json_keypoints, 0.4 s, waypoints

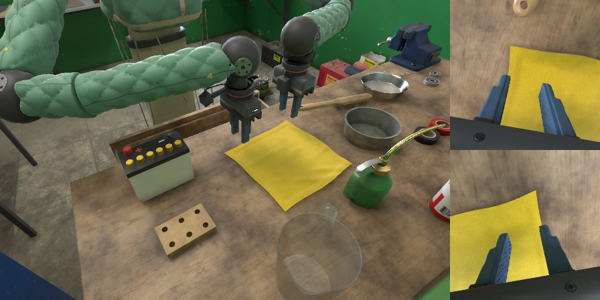R 711 -29 955, 0 0 -100, -100 -10 0, 36. L 695 147 957, 0 0 -100, 99 10 0, 36. Base. Camera 1150 -291 1396, -64 31 -70, 48 88 -5
{"right": {"points": [710.3, -28.1, 1075.1, 738.3, -25.9, 955.2, 682.9, -31.3, 955.1]}, "left": {"points": [694.6, 147.6, 1077.0, 723.0, 150.3, 957.1, 666.8, 144.6, 957.0]}, "base": [0.0, 0.0, 0.000]}

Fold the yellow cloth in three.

{"right": {"points": [698.7, -28.5, 1021.2, 726.3, -25.1, 901.2, 671.1, -31.4, 901.2]}, "left": {"points": [682.5, 144.7, 1021.9, 710.5, 147.6, 901.8, 654.4, 141.1, 901.9]}}
